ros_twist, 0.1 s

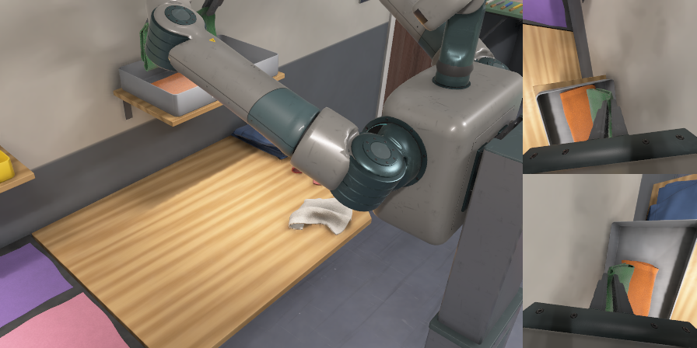R 858 -110 572, 62 0 -79, -79 0 -62, 12. L 858 96 570, 61 0 -79, 79 0 61, 7. Base. Camera -296 901 1015, 57 -61 -56, -73 -68 0

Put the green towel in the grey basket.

right_twist: {linear: {x: 0.000, y: 0.000, z: 0.000}, angular: {x: 0.00, y: 0.00, z: 0.00}}
right_gripper: {position: 0.010}
left_twist: {linear: {x: 0.000, y: 0.000, z: 0.000}, angular: {x: 0.00, y: 0.00, z: 0.00}}
left_gripper: {position: 0.006}
cmd_vel: {linear: {x: 0.000, y: 0.000}, angular: {z: 0.00}}
